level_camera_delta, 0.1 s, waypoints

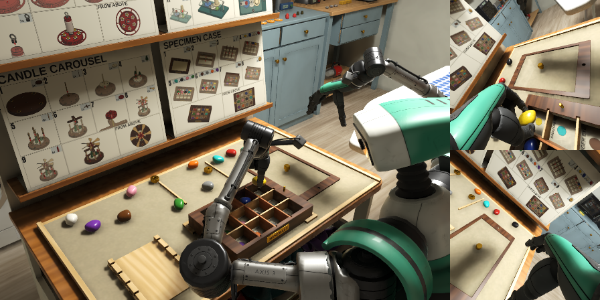R 316 524 1112, -2 100 1, -72 -2 69, 96, tips 15 -12 123, 21 106 124, 4 106 125, -13 107 122, -28 104 102. L 103 631 927, 1 100 -1, -7 -1 -100, 12, tips 15 -27 124, 15 -64 126, 7 -45 63, -10 -43 56, -22 -42 51. Base. Camera 709, 0 50 87, 100 -1 0

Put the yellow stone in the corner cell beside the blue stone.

R500499500t500500500i500500500m500500500r500500500l500500500 L500506502500500500488t501489497i501511497m500501501r500500500l501501501 B500500501
